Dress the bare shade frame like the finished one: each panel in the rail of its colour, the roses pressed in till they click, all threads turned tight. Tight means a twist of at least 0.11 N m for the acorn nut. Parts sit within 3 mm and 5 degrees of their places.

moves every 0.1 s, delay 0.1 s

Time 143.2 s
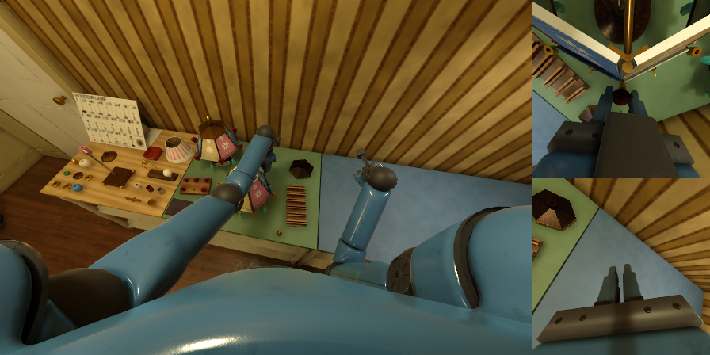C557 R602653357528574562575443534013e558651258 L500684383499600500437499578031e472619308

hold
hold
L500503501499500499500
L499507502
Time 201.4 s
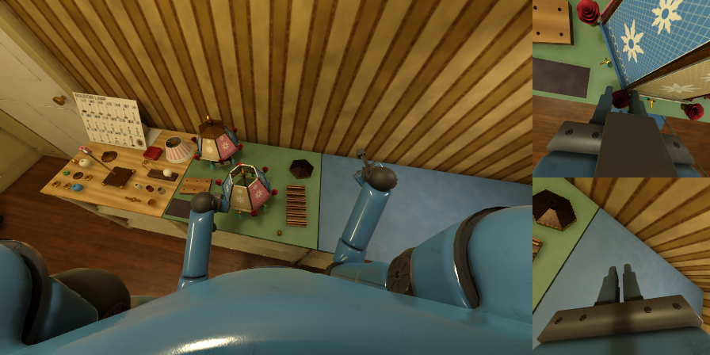C557 R602653357528574562575443534013e558651258 L453688332507594535598500481031e447651234

hold
hold
L501499501500500500510
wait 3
L500500500
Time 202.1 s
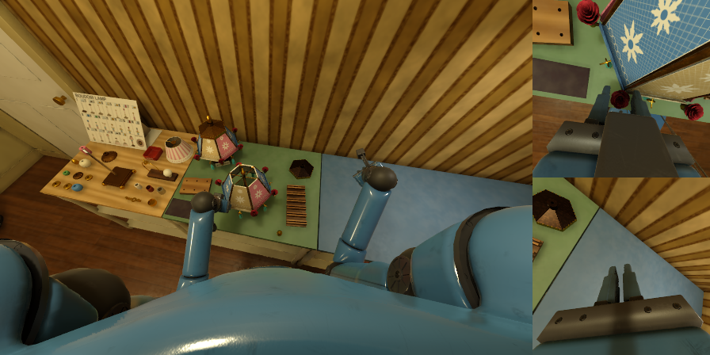C557 R602653357528573562575443534013e558651258 L454688333507594535598500481041e447651234

hold
hold
hold
R495504506498494497500 L500490498
R490509512496488494500 L498480496
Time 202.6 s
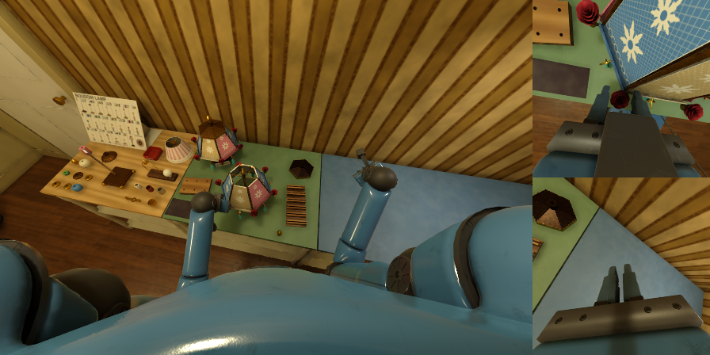C557 R602653358527574562575443535013e558651258 L453688332507594535598500481041e447651234

R485513518494482492500 L488476494500497500500
R481516523493477490500 L476478493501493501500
R479518525492474489500 L462486492502488501500
R478519524492473488535 L451494491503483501500
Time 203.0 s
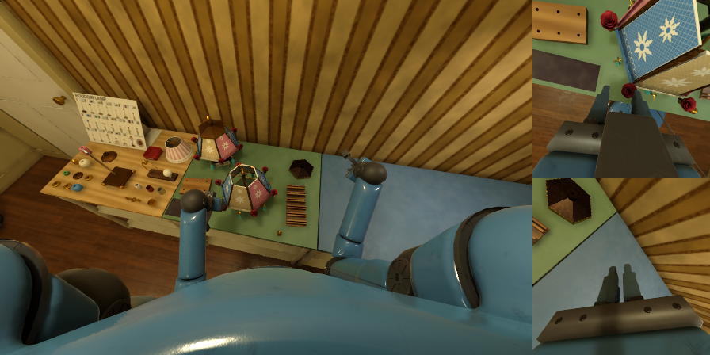C557 R595660366519576562552439560013e559651262 L446678330503593536599501489041e447651234

R477519524492473488500 L446496490503481502500
R478519524492474488500 L446496490503482503500
R479519523492474488500 L446495490503482503500
R479519523493474489500 L446495490504481502500
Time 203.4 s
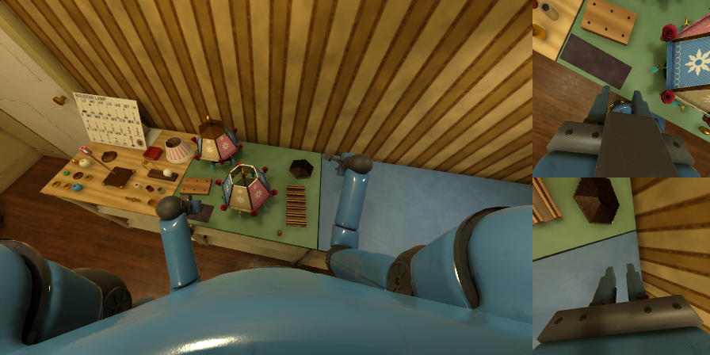C557 R586667376510581558517441579022e560649270 L426676326493592539599503513041e450651231

R479519522493474489500 L446495489504481502500
R479519522493473488500 L446495488503481503500
R478518521493473489500 L446496486504481503500
R478518520493473489500 L446496484504482503500
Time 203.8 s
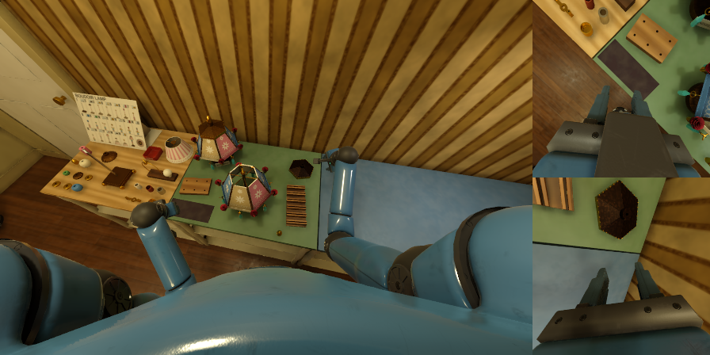C557 R576677387502586550468453582048e560646280 L399674320477589540590504543041e452651233

R479519520493473489500 L449496483504482503500
R480519520493473489500 L454496484504484503500
R480517519493473489500 L464497487504487503500
R480516518493473489500 L476499490503491503500
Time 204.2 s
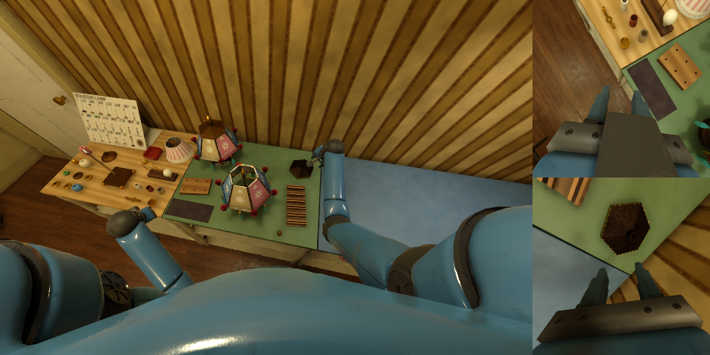C557 R566686396498591541430470565048e559641291 L378672313464585538577503564041e452651237

R481515517493474489500 L488499494
R482515516493474489500
R482515515494474489500 L500499500500499500500
R484516513495476490500 L500500501
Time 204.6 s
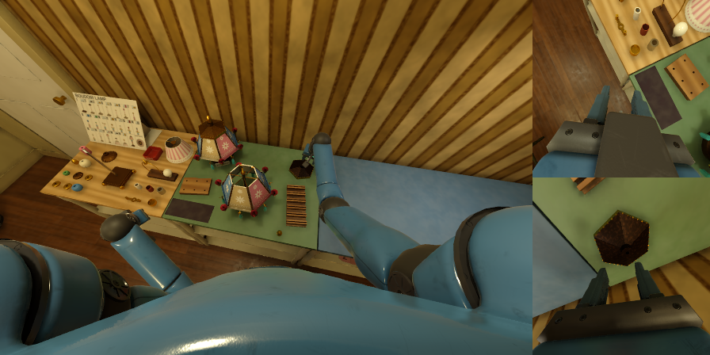C557 R558693403500595530407490534048e556633304 L374672310460584538573504568041e452651238

R488517509496483493500 L500500501500500500500
R494516504498490496500 L500500500
R498510501
R500503500500499500500
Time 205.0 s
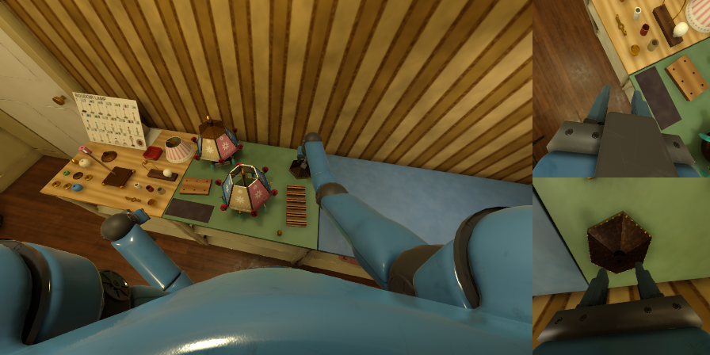C557 R554700406503597525401500512048e553626313 L374672310460584537573504569041e452651237

hold
hold
R501506501500502500500
R502513503500504500500
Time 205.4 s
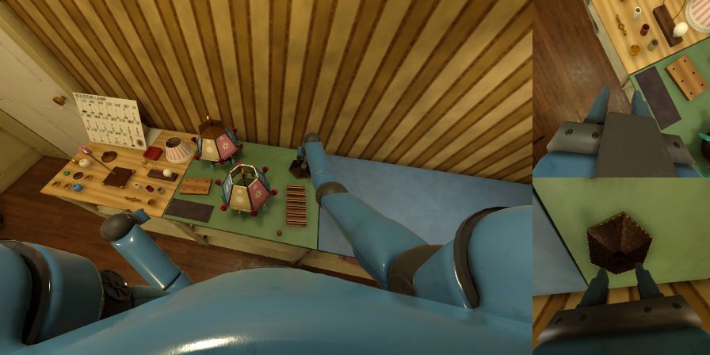C557 R553700407503597526401500512048e553625314 L374672311460584538573504569041e452651238

R502515503
R501514502
R501512500
R500510500
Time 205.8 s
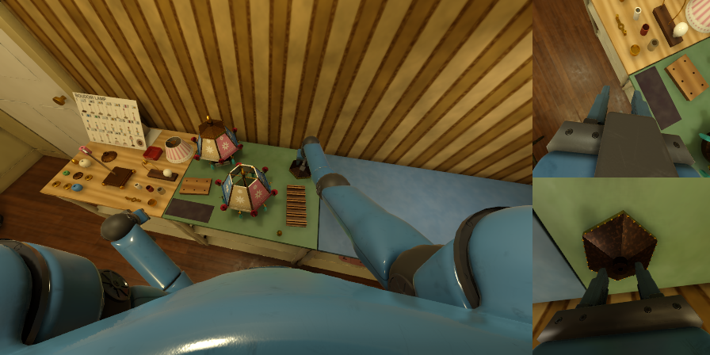C557 R554707408504597525401500515048e553620318 L374672311460584538573504569041e452651238

hold
R500501499
hold
R500500500500500500469
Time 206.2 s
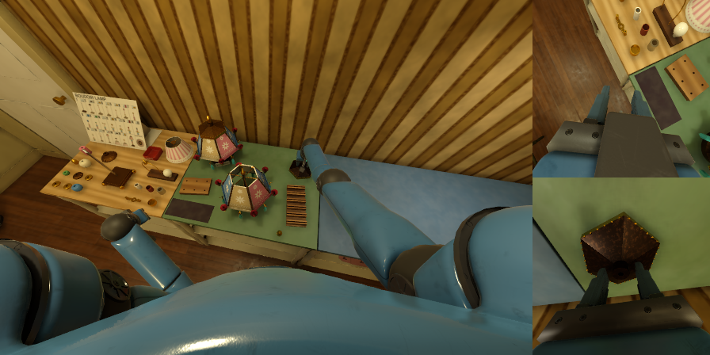C557 R554709408504597525401500515048e553617321 L374672311460584538573504569041e452651238

hold
hold
hold
hold
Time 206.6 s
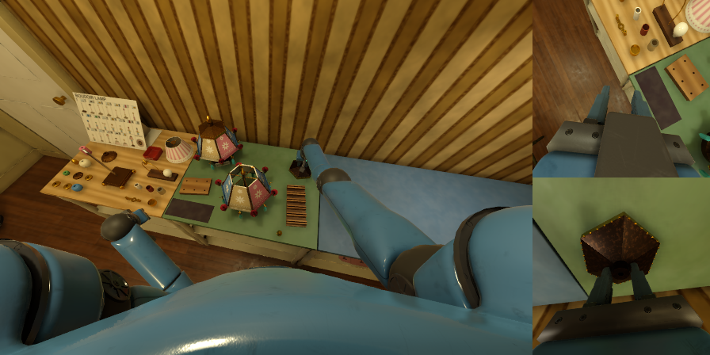C557 R554709408504597526401500515027e553617321 L374672311460584538573504569041e452651238

hold
hold
hold
hold
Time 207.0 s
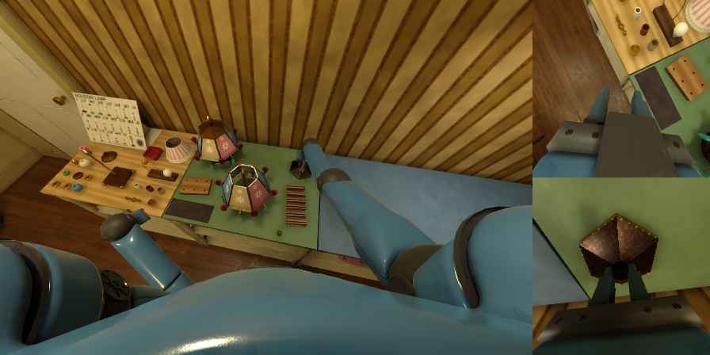C557 R554709408504597525401500515026e553617321 L374672311460584538573504569041e452651238

R498488501
R493477502500499500500
R477474503500496500500
R461475506500494500500
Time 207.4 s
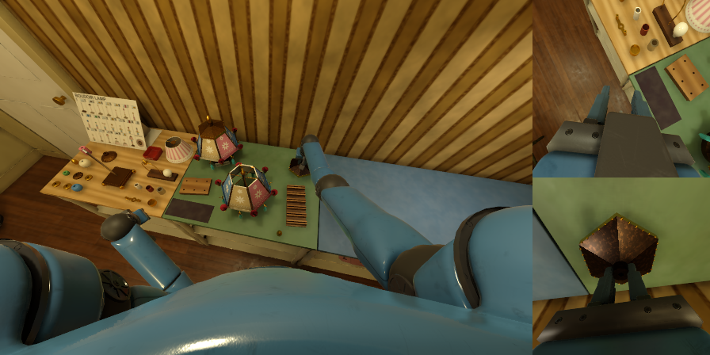C557 R553704408503597525401500514025e553621318 L374672310460584537573504569041e452651237

R454475507500493499500
R455476506500492500500
R465482503500494500500
R477487503501496500500
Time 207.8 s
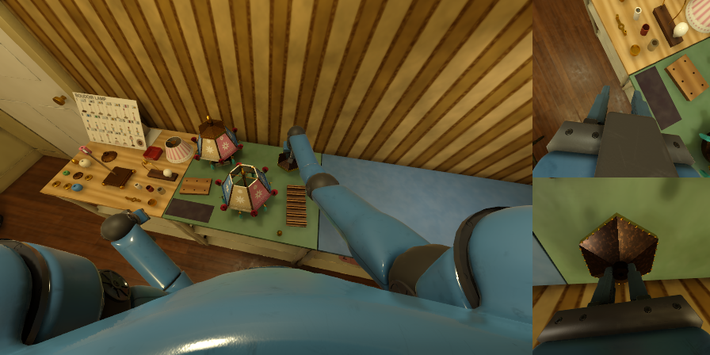C557 R533693411501597526400500503025e545620318 L374672311460584537572504569041e452651238

R489492501
hold
hold
R500500500
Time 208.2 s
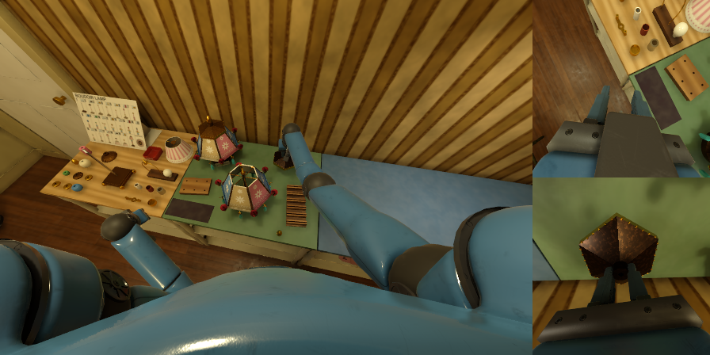C557 R528690411500596526400500500025e542619319 L374672311460584538573504569041e452651238

B499499500
B494495500
B484488500
B473481500
